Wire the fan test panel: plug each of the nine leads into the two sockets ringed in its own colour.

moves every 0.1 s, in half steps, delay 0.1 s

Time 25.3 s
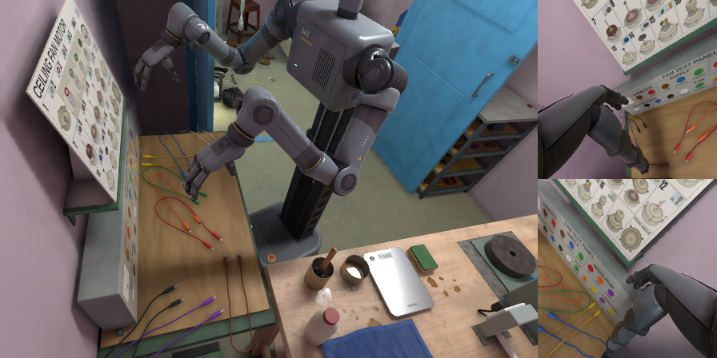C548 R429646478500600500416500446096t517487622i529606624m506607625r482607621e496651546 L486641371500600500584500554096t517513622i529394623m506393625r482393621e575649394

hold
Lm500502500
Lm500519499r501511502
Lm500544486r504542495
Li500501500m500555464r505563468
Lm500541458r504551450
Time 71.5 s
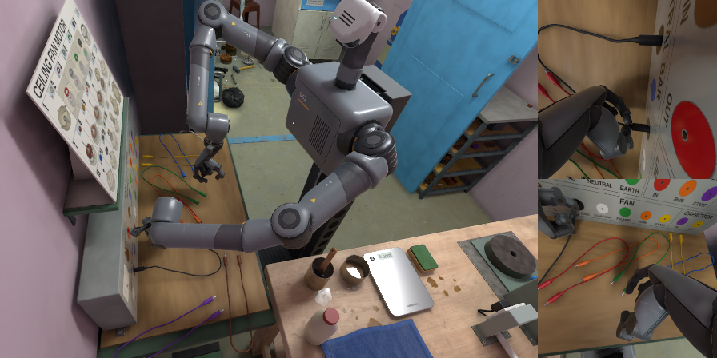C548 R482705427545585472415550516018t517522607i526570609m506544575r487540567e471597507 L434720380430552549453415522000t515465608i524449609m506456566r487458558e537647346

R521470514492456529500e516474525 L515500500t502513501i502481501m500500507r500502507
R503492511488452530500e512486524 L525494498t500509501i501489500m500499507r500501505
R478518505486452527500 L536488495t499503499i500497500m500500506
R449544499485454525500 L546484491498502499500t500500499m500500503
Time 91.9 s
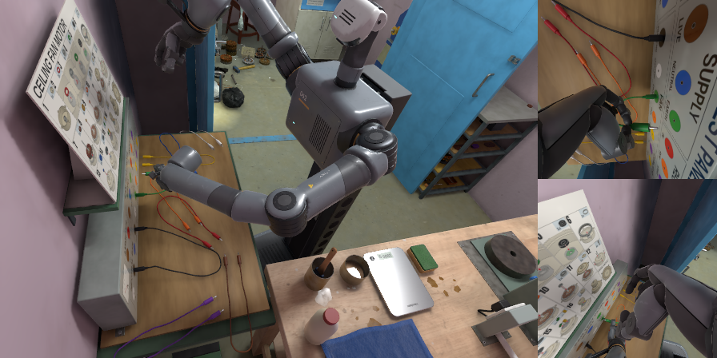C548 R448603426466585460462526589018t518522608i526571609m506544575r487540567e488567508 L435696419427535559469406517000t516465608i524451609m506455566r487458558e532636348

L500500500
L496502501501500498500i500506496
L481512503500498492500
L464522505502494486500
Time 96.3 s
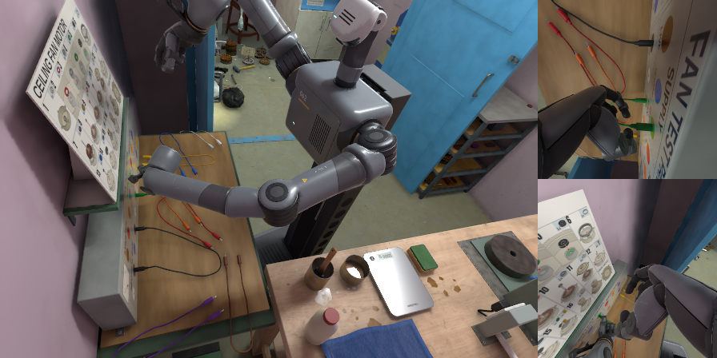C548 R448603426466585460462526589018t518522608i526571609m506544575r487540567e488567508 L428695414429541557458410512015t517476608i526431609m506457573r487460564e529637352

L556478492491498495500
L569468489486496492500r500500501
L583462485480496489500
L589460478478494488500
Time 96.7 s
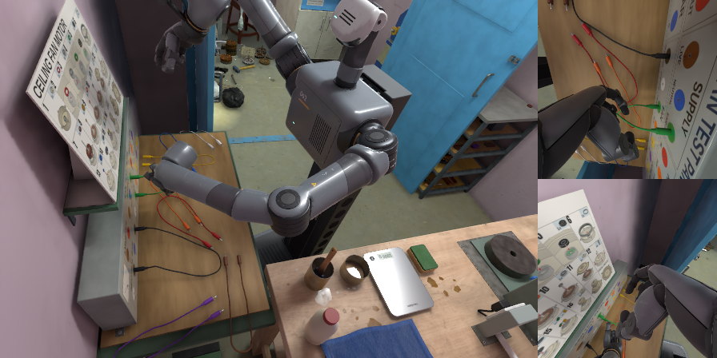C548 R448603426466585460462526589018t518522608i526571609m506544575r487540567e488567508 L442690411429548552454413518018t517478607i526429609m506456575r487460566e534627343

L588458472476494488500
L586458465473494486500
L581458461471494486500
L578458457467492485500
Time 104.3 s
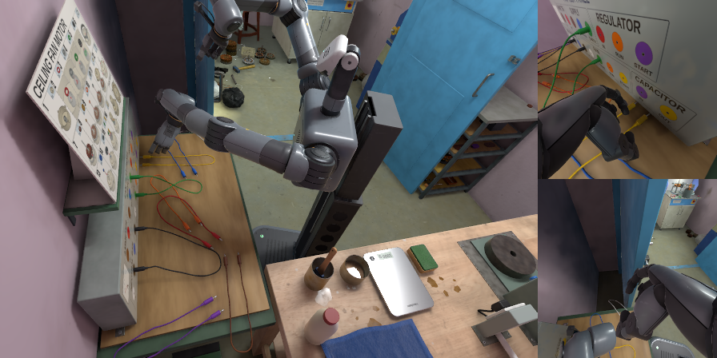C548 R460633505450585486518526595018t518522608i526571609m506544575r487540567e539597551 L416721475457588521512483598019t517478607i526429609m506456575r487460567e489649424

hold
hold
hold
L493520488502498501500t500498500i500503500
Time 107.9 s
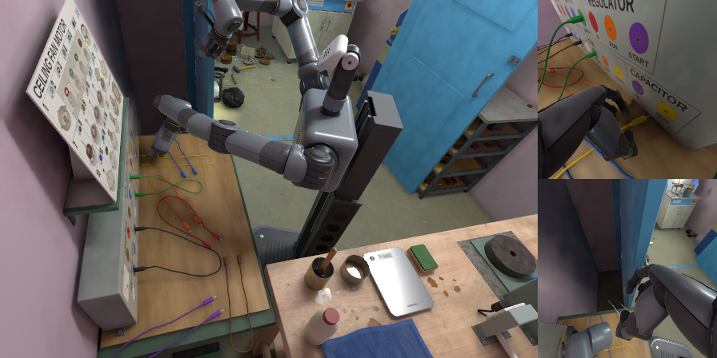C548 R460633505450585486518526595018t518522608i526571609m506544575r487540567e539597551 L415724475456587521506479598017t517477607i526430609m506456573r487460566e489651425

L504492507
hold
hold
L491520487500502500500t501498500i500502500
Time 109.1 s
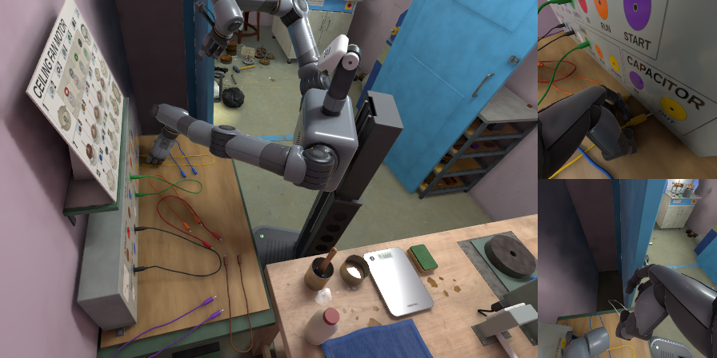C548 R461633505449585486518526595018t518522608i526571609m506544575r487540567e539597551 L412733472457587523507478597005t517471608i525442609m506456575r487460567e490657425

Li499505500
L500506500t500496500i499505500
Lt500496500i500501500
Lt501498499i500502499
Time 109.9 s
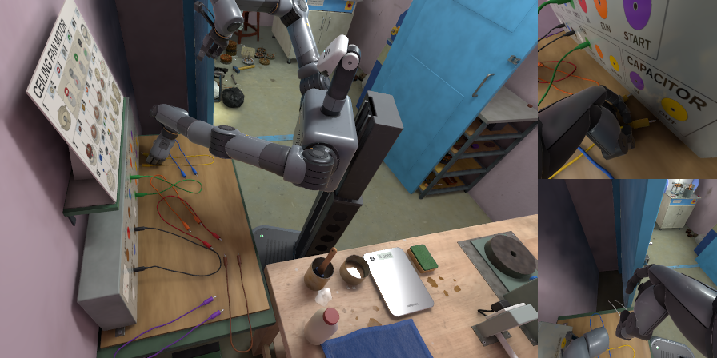C548 R460633505450585486518526595018t518522608i526571609m506544575r487540567e539597551 L413733472457588523507478597000t517466607i524448609m506456572r487459564e490657425

L515500500t501494498i500506497m500500497r500500497
L516498500m500500497
L516494500t501493497i499506496m500500497r500499498
L513486499t501492496i499507496m500500497r500499498
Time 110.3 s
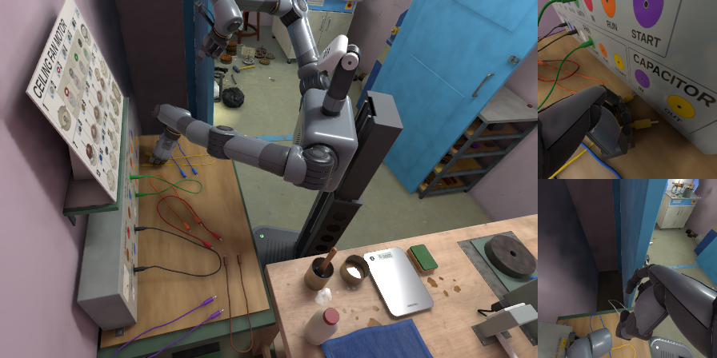C548 R460633505450585486518526595018t518522608i526571609m506544575r487540567e539597551 L416733472457587523507478597000t517465608i524450608m506456568r487459561e488655422

L509480498t501495498i499504498m500500497r500500497
L506476500r500499497
L502474501t502494498i500504498m500499498
L501482502
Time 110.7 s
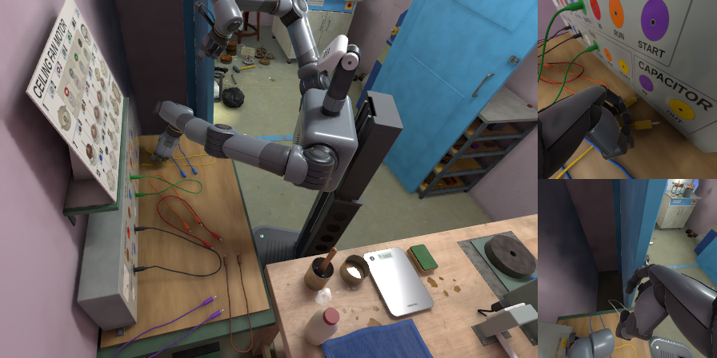C548 R460633505450585486518526595018t518522608i526571609m506544575r487540567e539597551 L417728472457587523507478597000t516465608i524451608m506456565r487458558e487651420

hold
hold
hold
L502478501511492497500
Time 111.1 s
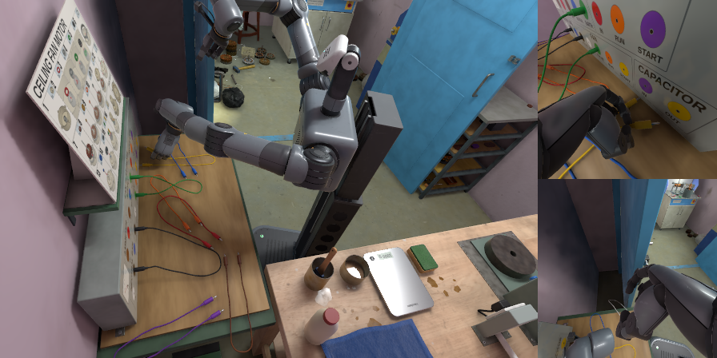C548 R460633505450585486518526595018t518522608i526571609m506544575r487540567e539597551 L417727472457587523507478597000t516464608i524450609m506455564r487458557e487650419

L505454503524486494500
L514442510535480493500t502494497i500505497m500500499r500499499
L522444520543476493500
L528452528547472494500
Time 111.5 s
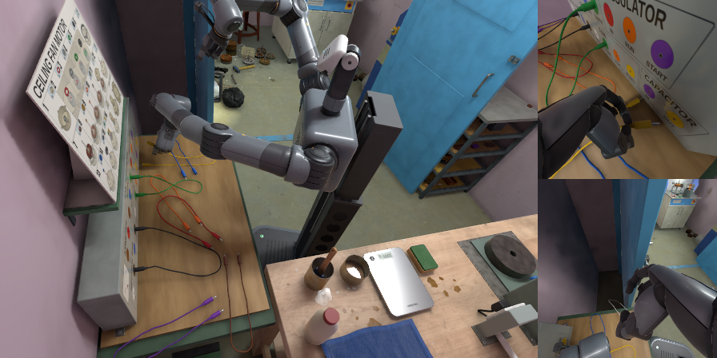C548 R460633505450585486518526595018t518522608i526571609m506544575r487540567e539597551 L420716475456582538492455589000t516464608i524450609m506455564r486457557e485645410

L531466533547472494500t502493497i499506496
L530482535546472498500t502492496i499507495
L526496534546472500500t502491496i499508495
L519508530547472502500t502494497i500505497
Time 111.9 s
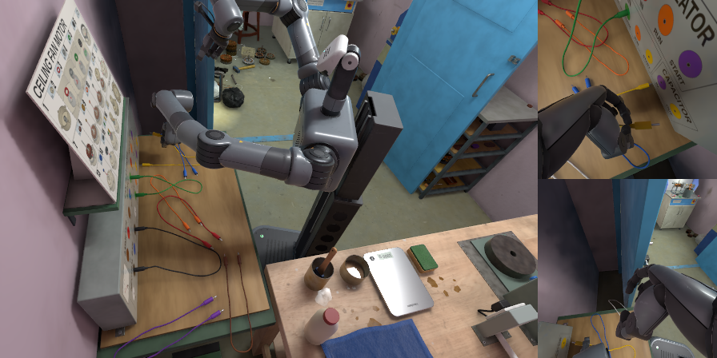C548 R460633505450585486518526595018t518522608i526571609m506544575r487540567e539597551 L426711483447566553475428564000t516464608i524451608m506455563r486457556e483645400

L506516524547474504500
L483528516546474506500
L465538507544474507500
L459540497535478507500t503493497i500506496
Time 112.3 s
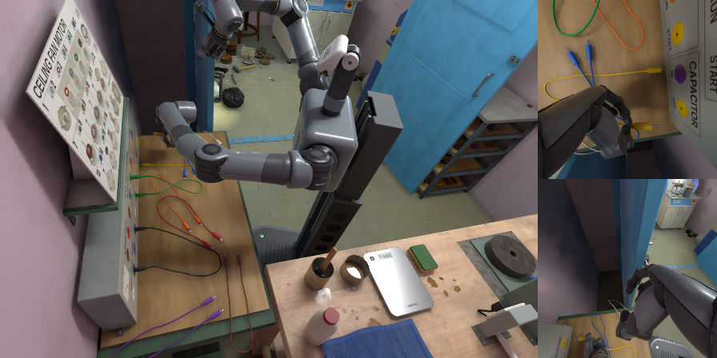C548 R460633505450585486518526595018t518522608i526571609m506544575r487540567e539597551 L422716487433544560468410530000t516464608i524451609m506455563r486457556e484653393

L460534494525484507500t503492496i500507495
L475520493513492506500t503491496i500508495
Lt503490495i499509494
Lt503491496i500508495
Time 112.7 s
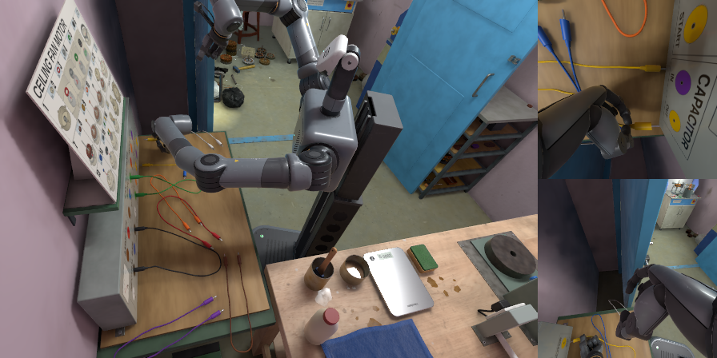C548 R460633505450585486518526595018t518522608i526571609m506544575r487540567e539597551 L417720486427534559470406517000t516464608i524451609m506455563r486457556e484657392

L500500500500500500500t502494498i499505497
L496502499
L485510494501502498500
L476516489501506496500
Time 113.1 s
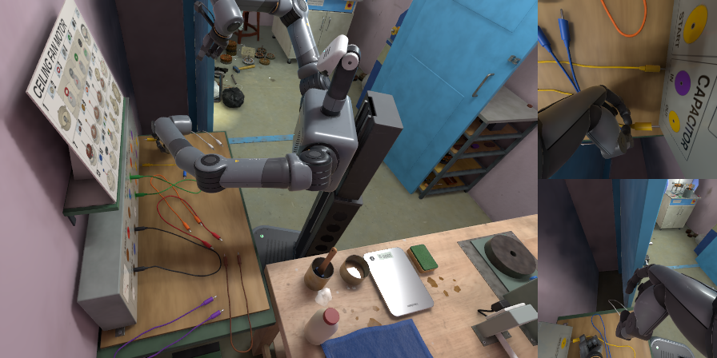C548 R460633505450585486518526595018t518522608i526571609m506544575r487540567e539597551 L415721486427534560470406517000t516464608i524451609m506455563r486457556e484658392

L472512490501508496500
L473504491501506496500
L481500495
L488500497
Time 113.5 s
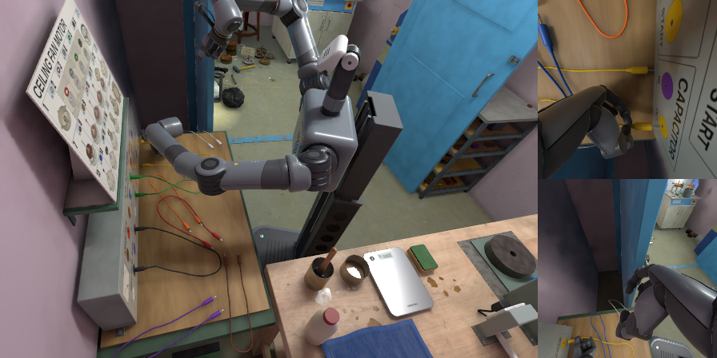C548 R460633505450585486518526595018t518522608i526571609m506544575r487540567e539597551 L410723484431536563468407518000t516464608i524451609m506455563r486457556e485662393

L494498498
hold
L499494496
L498488493
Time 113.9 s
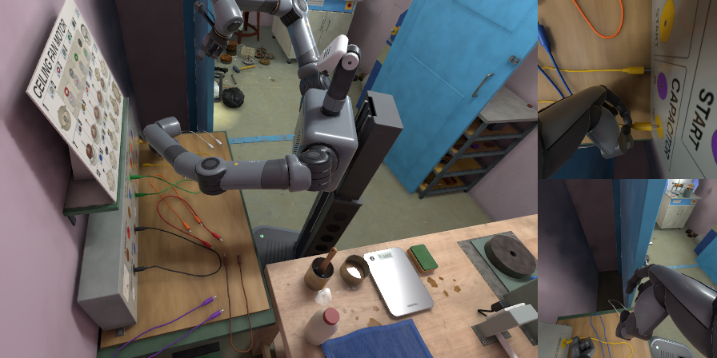C548 R460633505450585486518526595018t518522608i526571609m506544575r487540567e539597551 L409722484431536563468407518000t516464608i524451609m506455563r486457556e485662393

L496486493
L494486492t503493496i500507495
L494490492t503492496i499508495
Lt503491495i499509494
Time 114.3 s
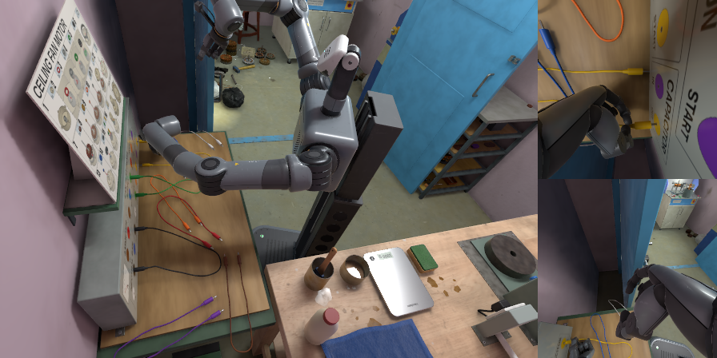C548 R461633505449585486518526595018t518522608i526571609m506544575r487540567e539597551 L410720483431536563468407518000t515464608i524451609m506455563r486457556e485660391

Lt503490495
Lt504489495i499510493
hold
hold
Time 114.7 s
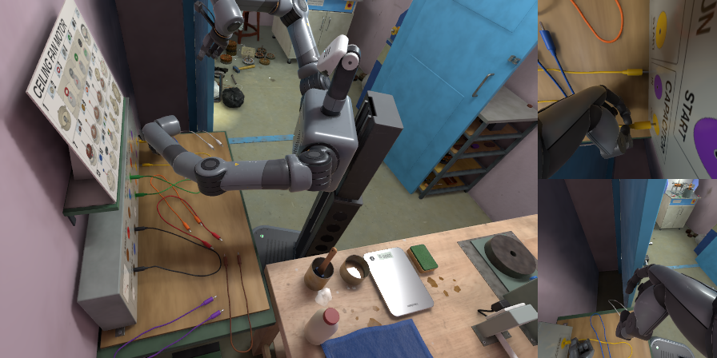C548 R461633505449585486518526595018t518522608i526571609m506544575r487540567e539597551 L409720482431536563468407518000t514463608i524451609m506455563r486457556e485660391

hold
hold
L483498495
L471498492
L464500488
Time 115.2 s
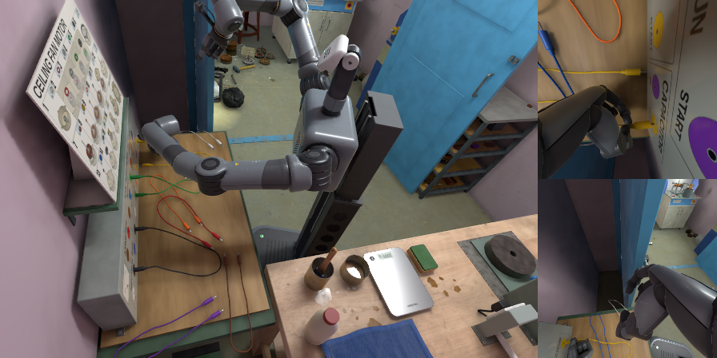C548 R461633505449585486518526595018t518522608i526571609m506544575r487540567e539597551 L408720482432536563467407518000t513463608i524450609m506455563r486457556e485661392

L459498483
L460498481
L461500483
R488504497 L466500487
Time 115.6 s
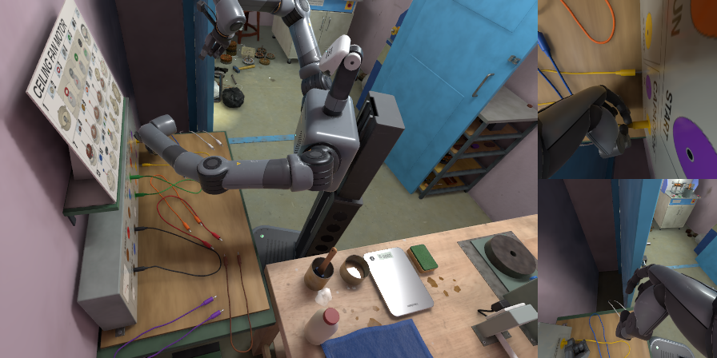C548 R462633506449585486518526595018t518522608i526571609m506544575r487540567e539597551 L406720482432536563467407518000t512461607i524449609m506455563r486457556e485662393

L470498488
L486500492
L499500498
L502500501
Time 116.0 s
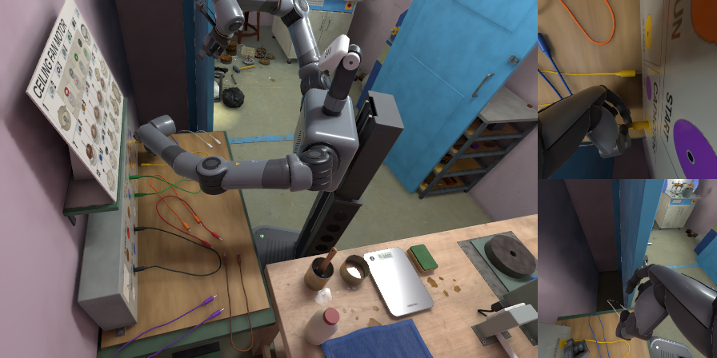C548 R461633505449585486518526595018t518522608i526571609m506544575r487540567e539597551 L405720481431536563468407518000t513462607i524449610m506455563r486457556e485661392

L502500501
hold
R503498503 L500500500
hold
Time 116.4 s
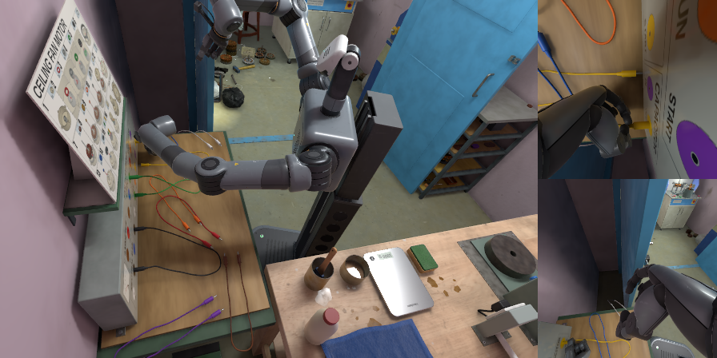C548 R460633505450585486518526595018t518522608i526571609m506544575r487540567e539597551 L406720481431536563468407518000t514462607i524450610m506455563r486457556e485661392

L500500500t505492496i499510493
Lt504495498i499507495
L500500500500502500500t504497498i500504496m500500501r500501501
R500500500 Lt504505500i501494499m500501505r500502504
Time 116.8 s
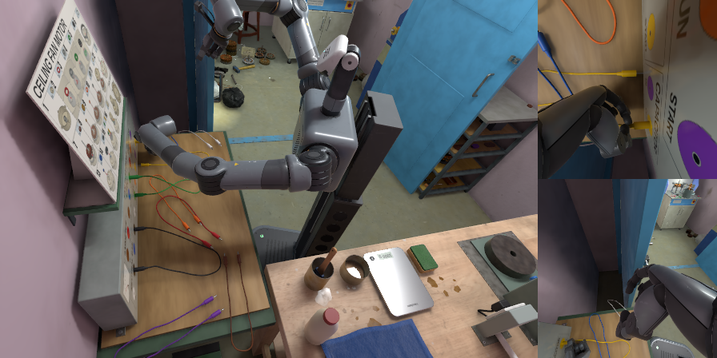C548 R460633505450585486518526595018t518522608i526571609m506544575r487540567e539597551 L406720481431536563468407518000t514462607i524450609m506455564r486457557e485661392

Lt503513500i502483499m500500506r500501507
R499500498 L499500498t502514501i502481501m500501508r500502509
Lt500511502m500500507
Lt500505500m500500505
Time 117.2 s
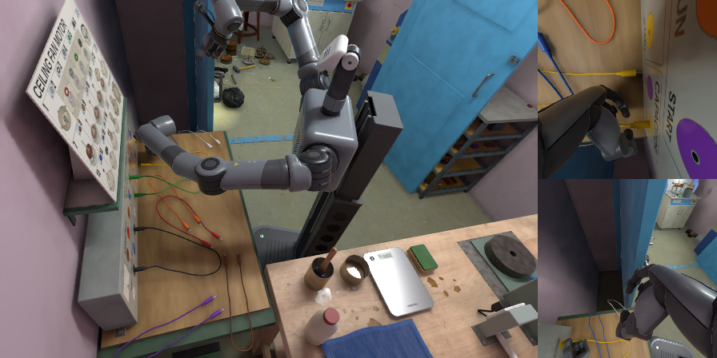C548 R460633505450585486518526595018t518522608i526571609m506544575r487540567e539597551 L405720481431536563468407518015t517476608i526431609m506457573r487460566e485661392

hold
R502500501
L504500501
L506500500
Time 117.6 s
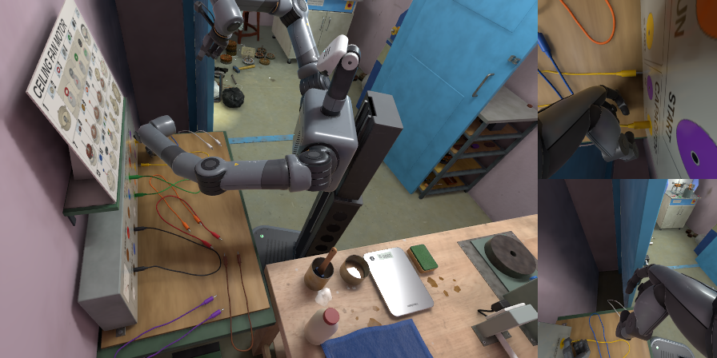C548 R460633505450585486518526595018t518522608i526571609m506544575r487540567e539597551 L406720481432536563468407518018t517478608i526430609m506456575r487460567e485661392

R501498498502492499500 L516496496
R499498496502478499500 L527492493
R497514487505464497500 L539486488496500499500
R495538474507454496500 L548480484488502497500
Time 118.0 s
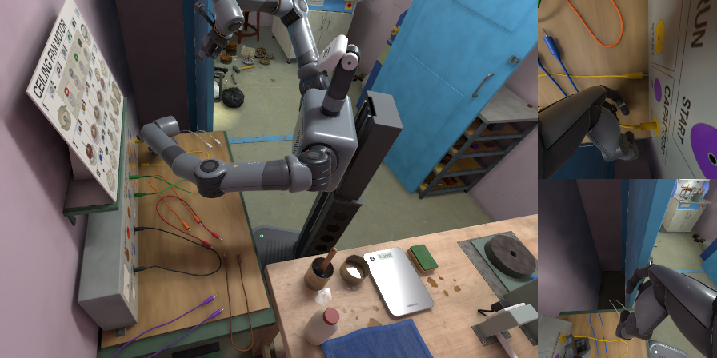C548 R460634504453586481504524597018t518522608i526571609m506544575r487540567e540598553 L411718480431537563468407519018t517478608i526430609m506456575r487460567e485659388

R489562462507450498500 L559472472483506495500
R486578453507452498500 L568470454477508494500
R486586451507458498500e482512499 L571468436475508493500
R489588449506462500500 L567468427475508491500
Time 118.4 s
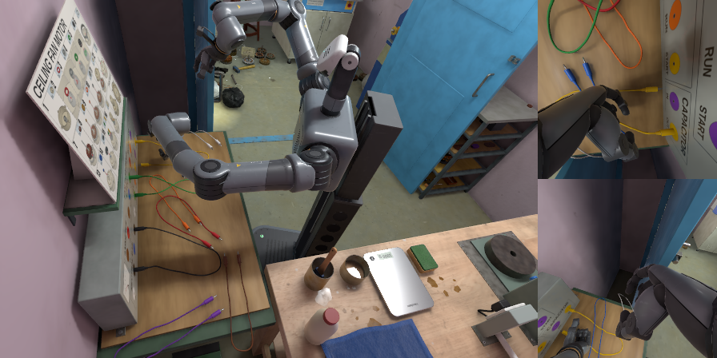C548 R458650494464589471471519594018t518522608i526571609m506544575r487540567e537602554 L425712471436548560466413534018t517478608i526430609m506456575r487460567e486649378

R489590449506464502500 L561470419475508491500
R488590453504468501500 L554472415477508494500
R487590455504470499500 L548476413479508494500
R488592453506468500500e458514478 L547478411479506494500
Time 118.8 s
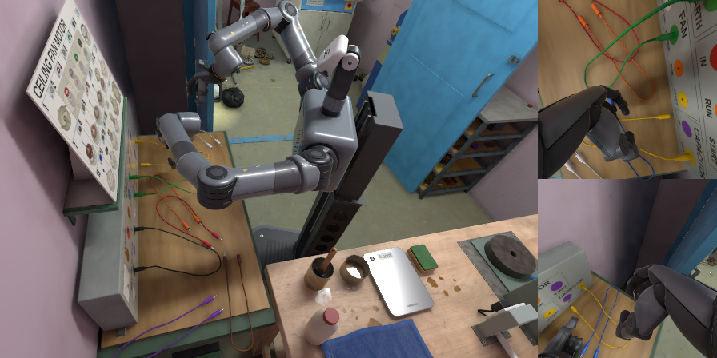C548 R456670483472590466448515584018t518522608i526571609m506544575r487540567e529606551 L438707452441560554465421550018t517478608i526430609m506456575r487460567e491641364

R488592453506468502500 L545478409478506496500
R489590456503470503500 L542478406480506497500
R489590456503470503500 L540478405480506497500
R489592458506468502500 L537480406478506496500e549468449
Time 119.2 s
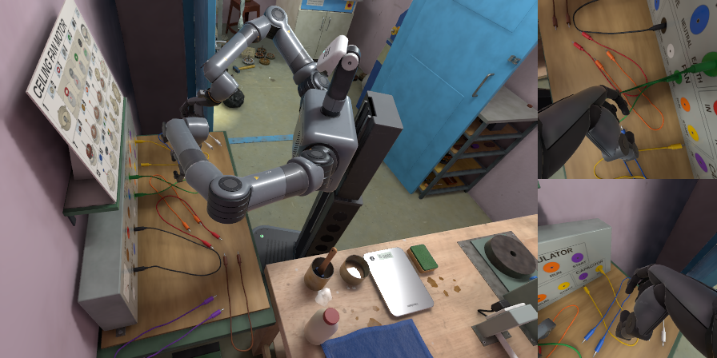C548 R454690473480591464429512570018t518522608i526571609m506544575r487540567e519611546 L448702432445569547466430563018t517478608i526430609m506456575r487460567e501635351

R489594458505468503500 L535482406479506494500
R488594460503466503500 L534482404478506496500
R489594462505462503500e460542473 L534482404478506496500
R488596466507456506500e464542472 L534482404478508496500
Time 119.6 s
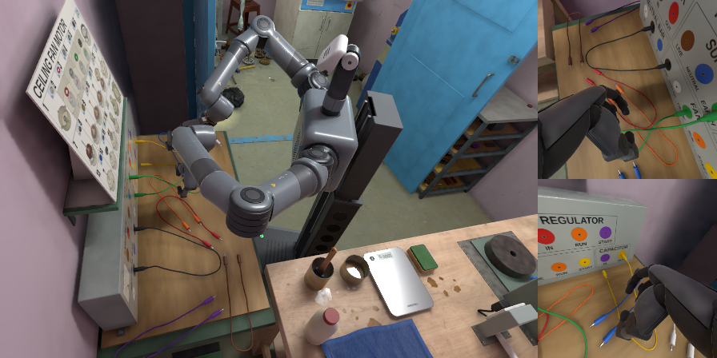C548 R452711464488592463413508549018t518522608i526571609m506544575r487540567e509619540 L455699411449577538467442574018t517478608i526430609m506456575r487460567e513630340

R490580475505458505500 L532482403478508498500
R493558486503464505500 L532482403476508498500
R497532495503478505500 L532482405469508498500
R500512500501490502500 L532482405465510499500
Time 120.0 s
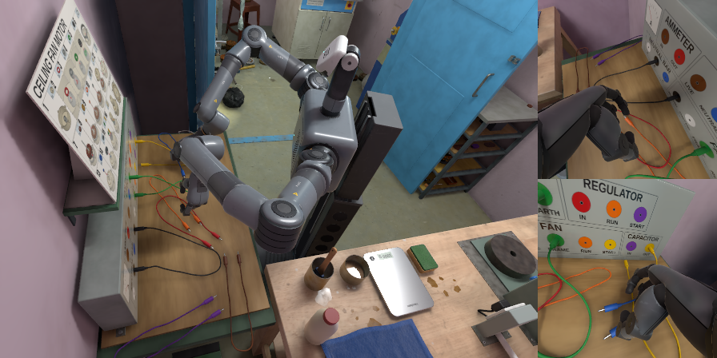C548 R451724460495593464403504525018t518522608i526571609m506544575r487540567e505626537 L463695390452584526472457586018t517478608i526430609m506456575r487460567e529627332

R499502502 L525486422465510499500
L515492450467508499500
L504496476477506500500
hold
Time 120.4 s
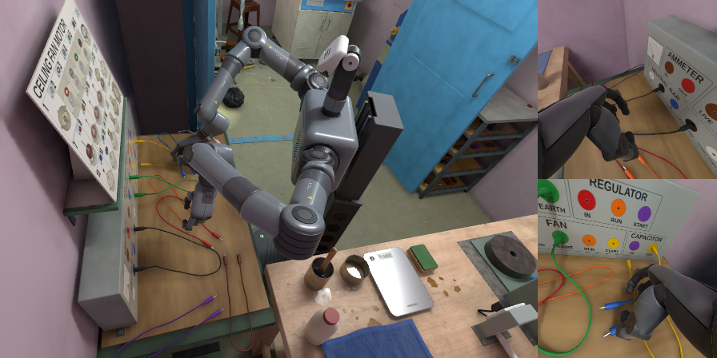C548 R451724460495593464403504523018t518522608i526571609m506544575r487540567e505626537 L467693377453588510477477595018t517478608i526430609m506456575r487460567e535626330

L500500500496500499500
hold
Rt500501500i500499500
R490512497t500505500i500495500
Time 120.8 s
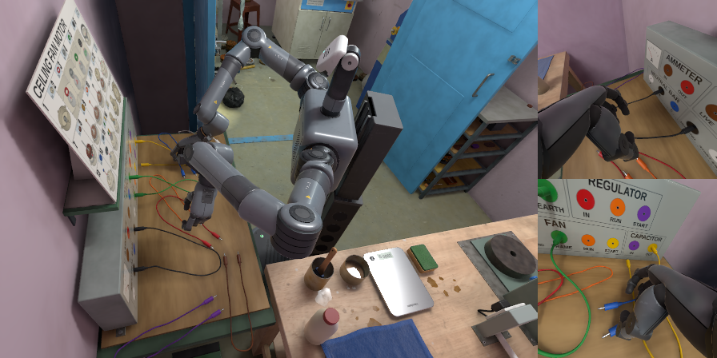C548 R451724460495593464403504524018t518523608i526570609m506544575r487540567e505626537 L467693377453588509477478595018t517478608i526430609m506456575r487460567e534626330

R477530494
R475540493i500495500
R482538497i500495500
R494528498t500501500i500495500
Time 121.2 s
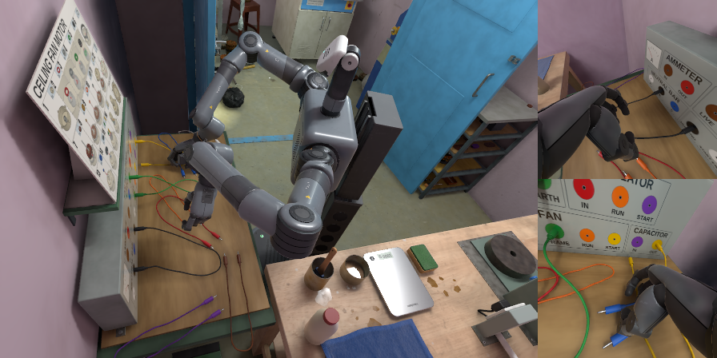C548 R446731459495593464403504524010t518527608i526564609m506544575r487540567e502631534 L466694377453588509477478595018t517478608i526430609m506456575r487460567e534626330

R500520500t500502500i500495500
R499512502t499503500i499495500
R501510502t499503500i500495500
Rt499503500i499495500
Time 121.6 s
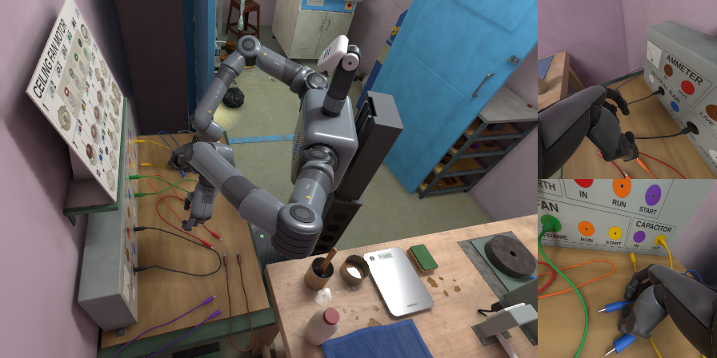C548 R446734459495593464403504523004t518530607i525558609m506544575r487540567e501633533 L467693377453588509477478595018t517478608i526430609m506456575r487460567e534626330

Rt500503500i500495500
Rt499504500i499495500
Ri500495499
Rt500505500i500495499
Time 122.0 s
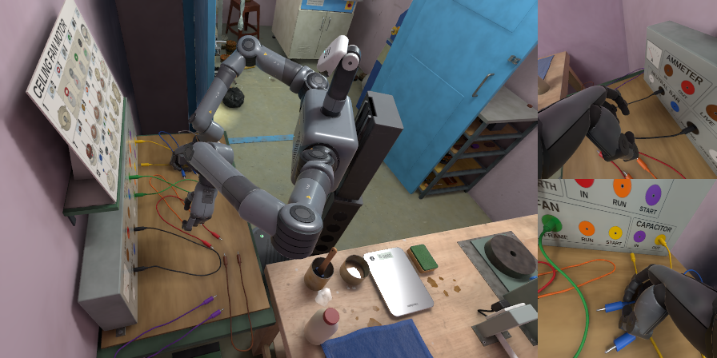C548 R446734459495593464403504523000t518532608i524552609m506544575r487540567e501633534 L467693377453588509477478595018t517478608i526430609m506456575r487460567e534626330

Rt500502499i500498498m500500499
Rt501506497i500494496m500500497r500500498
R498500501t501510496i499491494r500500497 L498500499
R498492501t501511496i499490494m500500497
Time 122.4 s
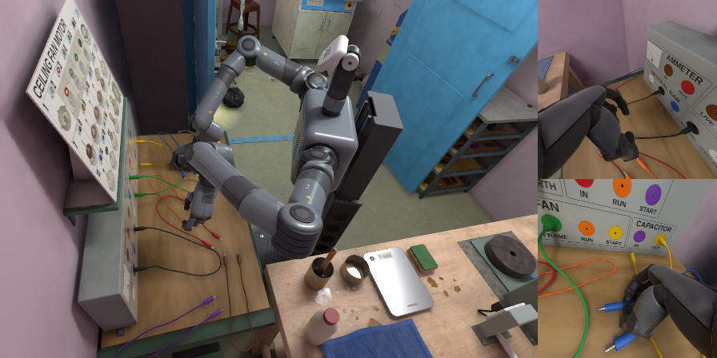C548 R446734459495593464403504524000t518534607i524550608m506544573r487541565e501633534 L467693377453588509477478595018t517478608i526430609m506456575r487460567e534627330

R500482500t501509497i499492495m500500497r500500497
R500474500t501505498i500494497m500500497r500500497
R500468500t501504499i500495498m500500497r500500497
R501474498m500500497r500500497
